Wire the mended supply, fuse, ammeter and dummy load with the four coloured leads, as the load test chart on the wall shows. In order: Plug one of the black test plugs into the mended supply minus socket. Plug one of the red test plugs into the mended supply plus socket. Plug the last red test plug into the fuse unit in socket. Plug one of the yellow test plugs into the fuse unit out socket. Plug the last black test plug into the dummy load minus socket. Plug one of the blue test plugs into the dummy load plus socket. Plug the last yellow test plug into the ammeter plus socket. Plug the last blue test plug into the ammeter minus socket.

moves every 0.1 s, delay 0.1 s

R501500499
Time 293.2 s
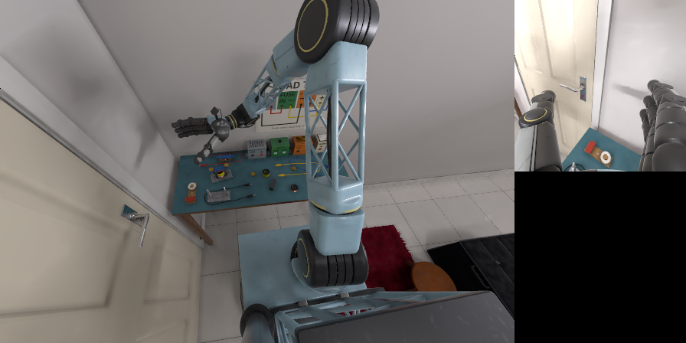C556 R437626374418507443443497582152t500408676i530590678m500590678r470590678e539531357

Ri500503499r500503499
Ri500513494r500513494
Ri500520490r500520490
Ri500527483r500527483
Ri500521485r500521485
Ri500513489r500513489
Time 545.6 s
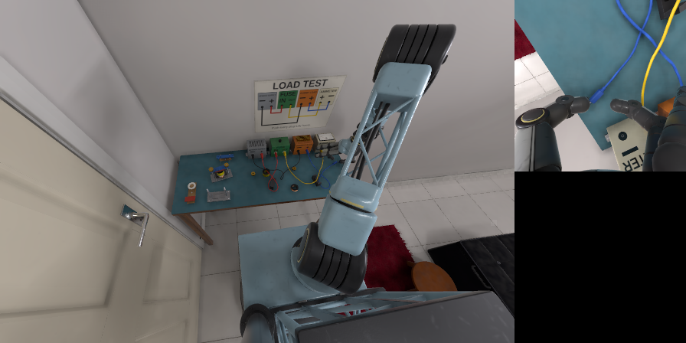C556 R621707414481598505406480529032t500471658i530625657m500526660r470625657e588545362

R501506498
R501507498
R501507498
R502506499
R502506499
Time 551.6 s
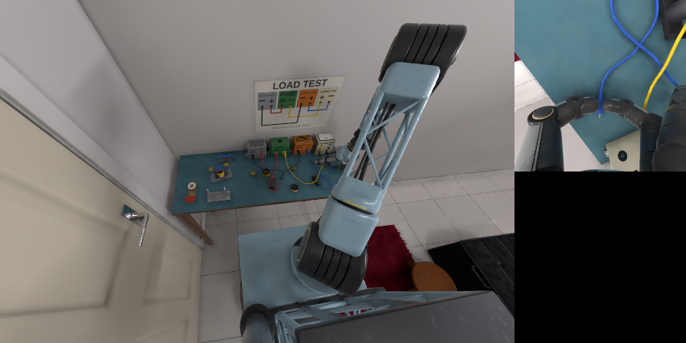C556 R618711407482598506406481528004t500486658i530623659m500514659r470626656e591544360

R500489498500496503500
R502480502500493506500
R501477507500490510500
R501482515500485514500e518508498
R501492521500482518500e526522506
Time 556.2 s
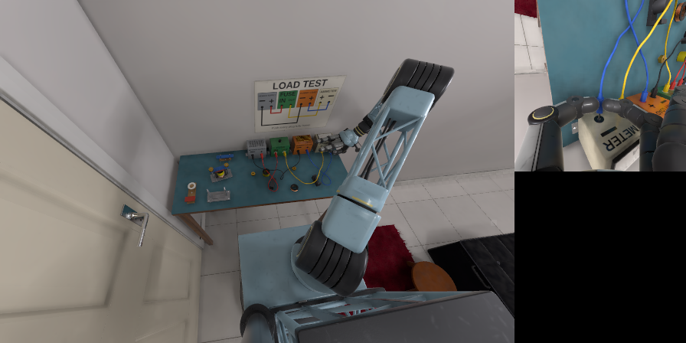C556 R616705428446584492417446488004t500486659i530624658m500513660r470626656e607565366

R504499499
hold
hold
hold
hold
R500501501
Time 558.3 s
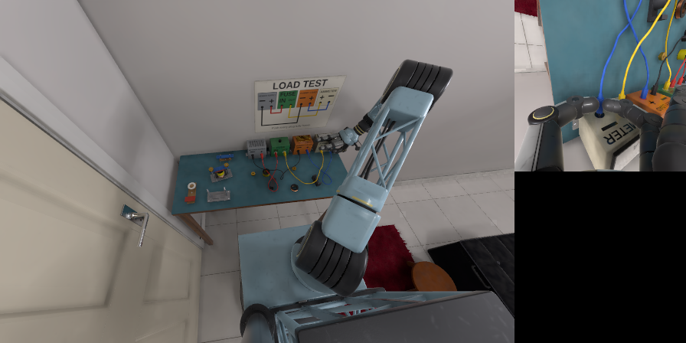C556 R616704430446584492417446488004t500486659i530624658m500513660r470626656e608566367

hold
hold
R500501501
R500501502
R500501503
hold
R500501504
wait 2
R501501501t500512493i500503497m500482489r500501499
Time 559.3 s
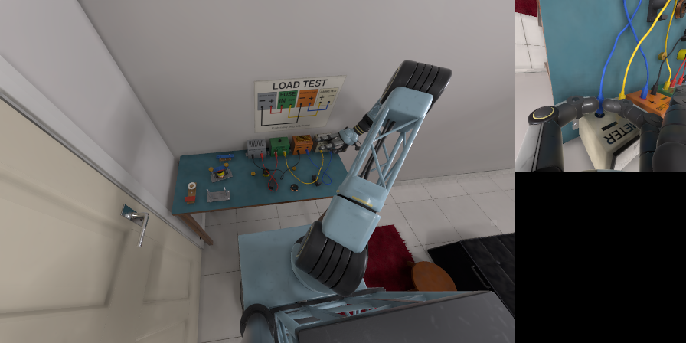C556 R616704431446584492417446488004t500486659i530624658m500513660r470626656e607566368

R501501500t500504498i500501499m500493497r500500499
R501501499t500499500i500501500m500500501r500499500
Ri500501500m500501500r500501500
R500505495t500499500r500498502
R499508491t500498500m500502500r500498503
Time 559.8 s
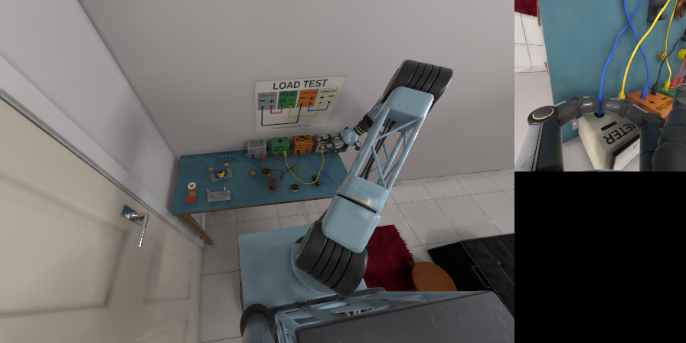C556 R616705430446584492417446488005t500485659i530625657m500514660r470625656e608566367

R500507491t500496500m500504500
R501504495t500496500m500504500r500501500
Rr500502498
Rm500501500
Rm500499500r500501499
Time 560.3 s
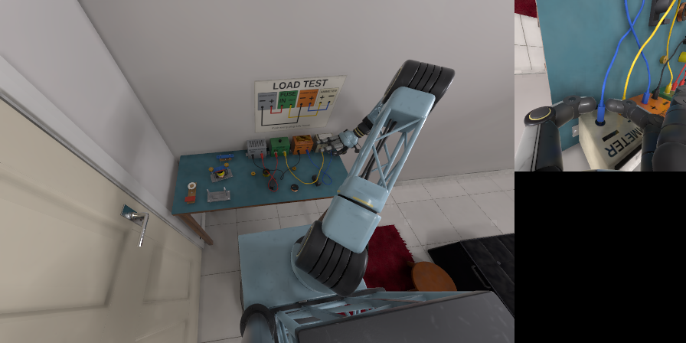C556 R616706428446584492417446488014t500481659i530624658m500518660r470623658e608566367

R500501500t500505499i500501499m500496500
Rt500506499m500495500r500502498
Rm500495500
Rt500501500m500501500
Rt500503497i500499500m500491495r500501499
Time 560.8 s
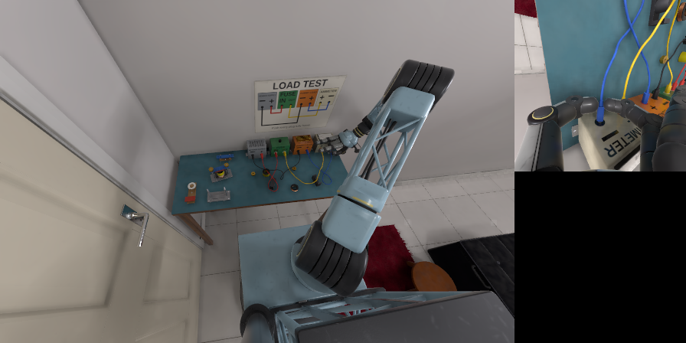C556 R615706428446584492417446488007t500485658i530623658m500516661r470622660e608566367

Rt500509493i500496503m500482488r500498502
Rt500513491i500493506m500475484r500494505
Ri500494505m500478486r500492506
Rt500513493i500495504m500479487r500492506
Ri500495503m500480488r500494504
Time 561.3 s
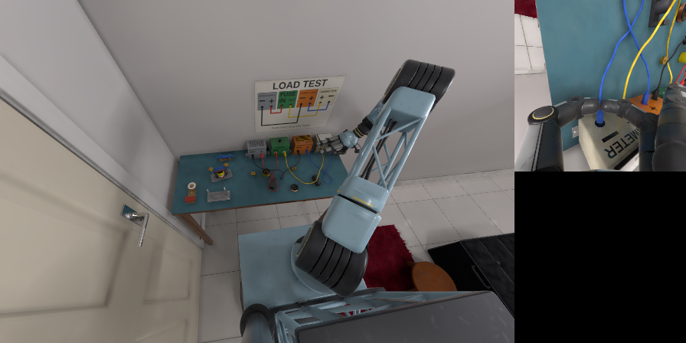C556 R615706428446584492417446488000t500488656i530613667m500510657r470611668e608566367

Ri500496503r500498501
Rt500513493i500497502m500479487
Ri500495503r500502498
Ri500498501m500478487
Ri500498501
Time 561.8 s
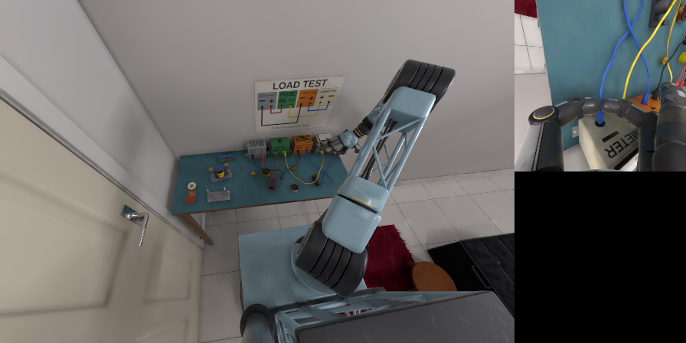C556 R615706428446584492417446488000t500488656i530606671m500510658r470603673e608566367

Rt500513492i500507495r500506496
Ri500512491r500511493
Ri500513491
Ri500513490r500512492
Ri500510492r500512491
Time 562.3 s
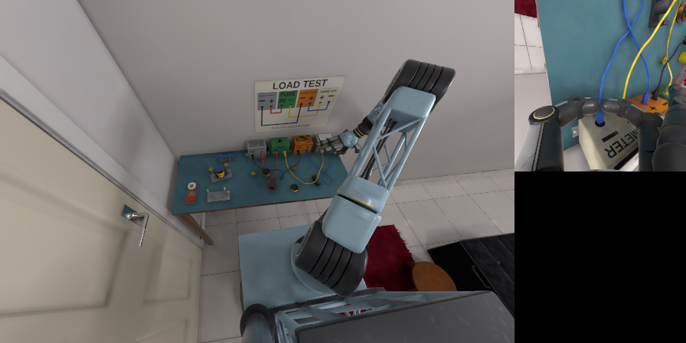C556 R616706427446584492417446488000t500488656i530620661m500510658r470612667e608566366

Rm500478486r500508494
Rr500502498
Ri500503497r500499500
hold
hold
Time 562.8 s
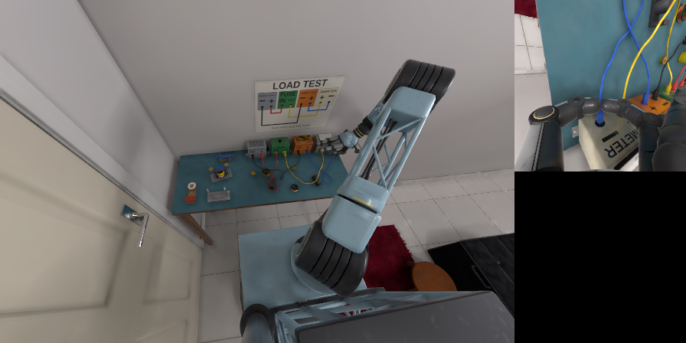C556 R616706427446584492417446488000t500488656i530625657m500510658r470613666e608566367

R500501503
R500501504
R500500505
R500500506
R499500507
R499500508
R499500509
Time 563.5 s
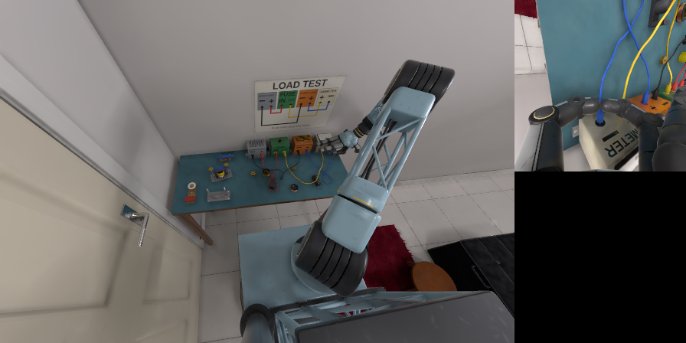C556 R615706428446584492417446488000t500488656i530625656m500510659r470613667e608566367

R499500509r500507495
R499500510r500510492
R499500511r500511491
R498500512r500505495
Rr500499500
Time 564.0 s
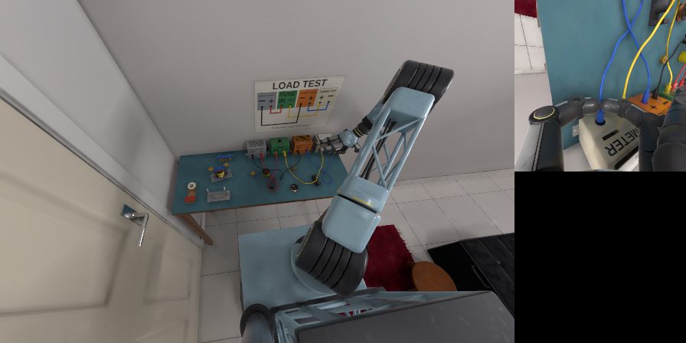C556 R615706429446584492417446488000t500488656i530625656m500510659r470621660e608566368

Rr500496503
R499501507r500495505
hold
hold
R499501505t500494502i500500499m500505502r500508493
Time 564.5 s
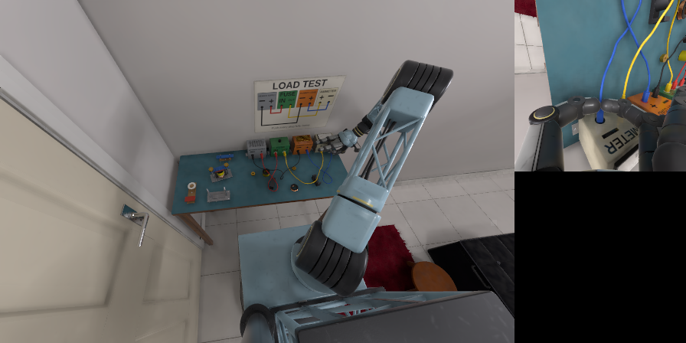C556 R615706429446584492417446488000t500488656i530625656m500510659r470617664e608566367

R500501503t500489502m500510501r500509492
R500501502t500484503i500501499m500515501
Rt500482501i500504496m500516500r500503497
Rt500491500m500509500
R503501498t500497499i500504496m500502500
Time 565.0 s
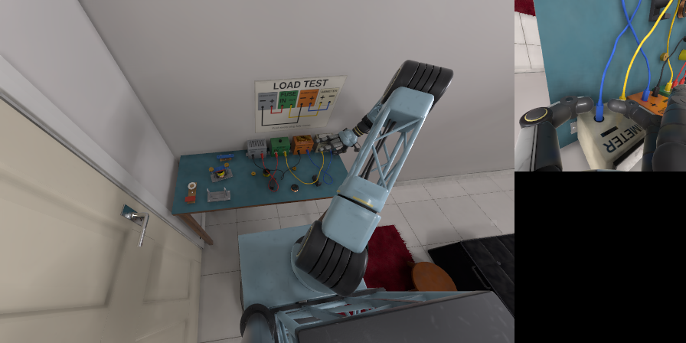C556 R615706429446584492417446488031t500472659i530622659m500527660r470625657e608566367

R503501499500501501500t500501499m500498500
R502500499
R505495497
R507489494
R509481492
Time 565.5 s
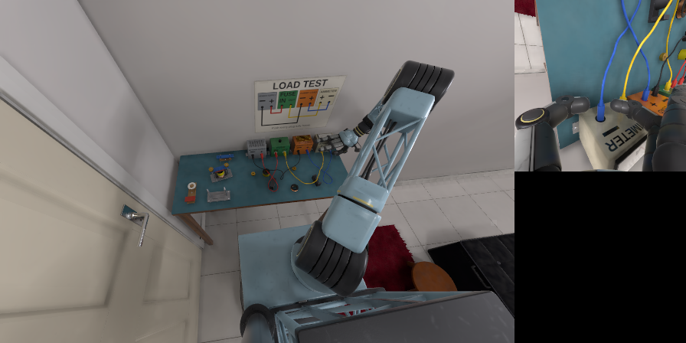C556 R616705429446584493417445489031t500472657i530622659m500526660r470625656e609565365

R506477491
R504475489500499499500e491475488
R502475487501500498500e488471487
R498474484503500496500
R494473481504501493500
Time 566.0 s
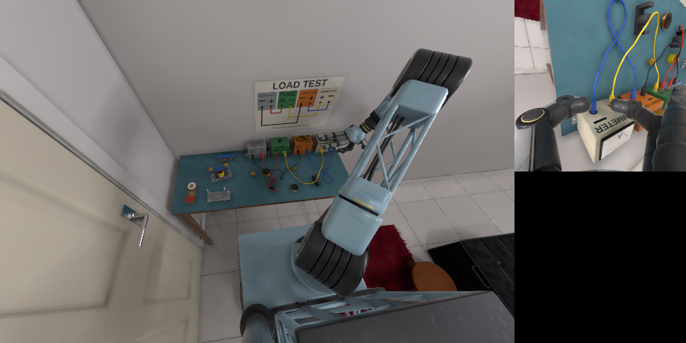C556 R618693423448585494416447488031t500472657i530622659m500526660r470625656e605553359

R490474478506501490500
R486476476508502488500
R485478475508502487500
R484478474509502486500
R483478474509502485500
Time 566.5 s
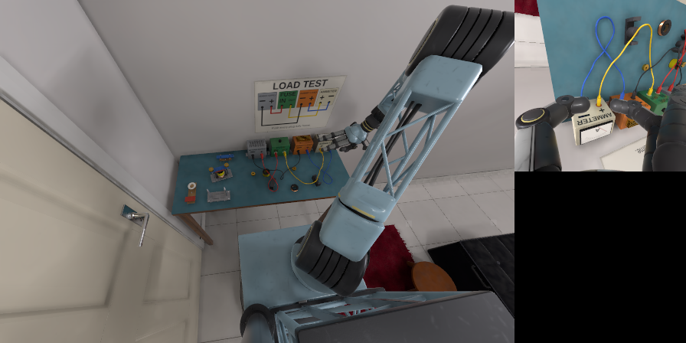C556 R612680413465593506407466485031t500472657i530622659m500526660r470625656e591529343

R483477473509502484500
R483476472509502484500
R482476472510502484500
R482477471510503484500
R482478472510503485500
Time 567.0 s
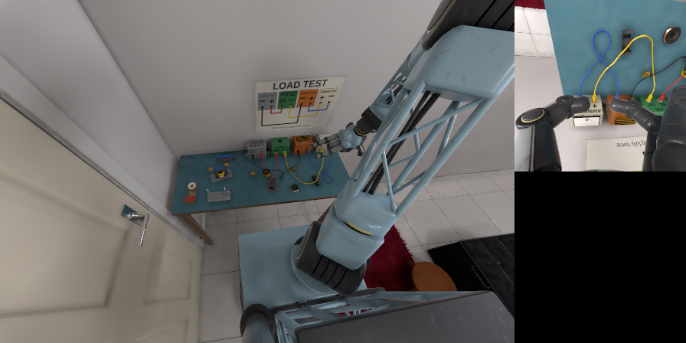C556 R604669400492597524401495486031t500472657i530622659m500526660r470625656e572510319

R483479474509502486500
R487483479507501488500
R491489485505501492500
R496496493502501496500
hold
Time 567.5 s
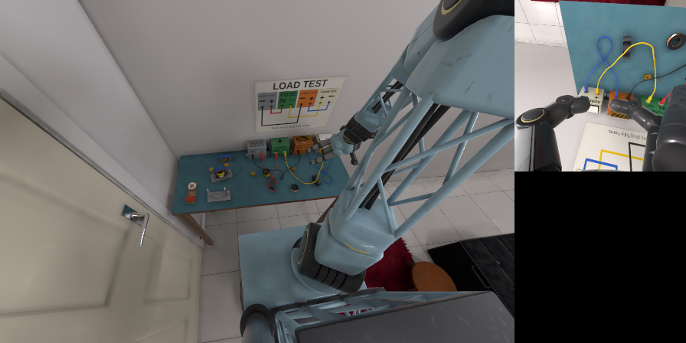C556 R597659390512592537402517490031t500472657i530622659m500526660r470625656e560502304

hold
hold
hold
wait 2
R503502499
hold
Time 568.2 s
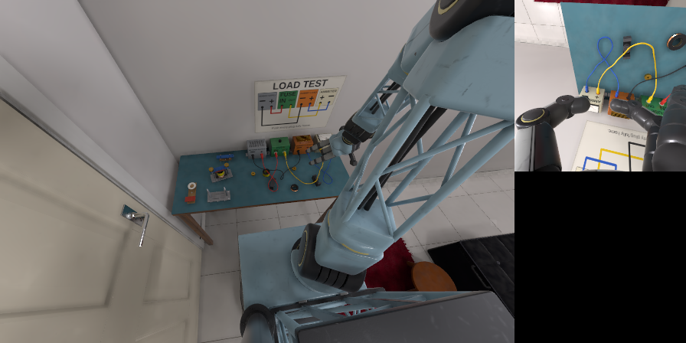C556 R597659390513592536402517490031t500472657i530622659m500526660r470625656e559503304

hold
hold
hold
hold
hold
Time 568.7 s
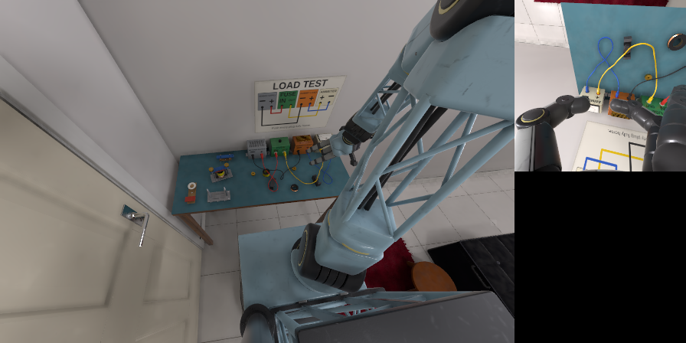C556 R597660390513592536402517490031t500472657i530622659m500526660r470625656e560503304

hold
hold
hold
hold
hold
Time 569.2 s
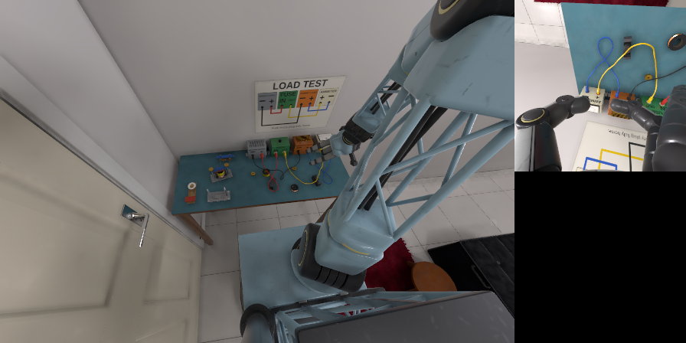C556 R597660390513592536402517490031t500472657i530622659m500526660r470625656e560503304

done
